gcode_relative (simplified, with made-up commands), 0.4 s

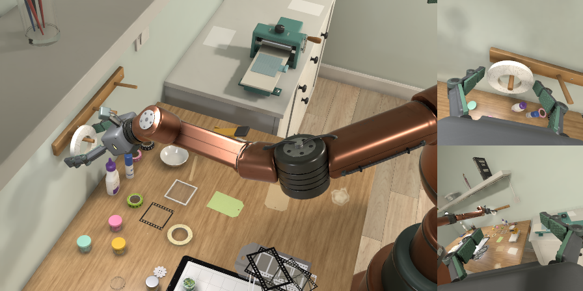R 466 -115 483, 34 94 -7, 93 -35 -13, 138. L 488 968 282, 58 57 -58, 71 -71 1, 122. Camera -513 1108 1260, 63 -34 -70, -42 -91 6

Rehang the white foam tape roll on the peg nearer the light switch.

T2 G91 G1 X1.3 Y-0.5 Z-0.5 A-0.3 B0.5 C0.0 S91.0
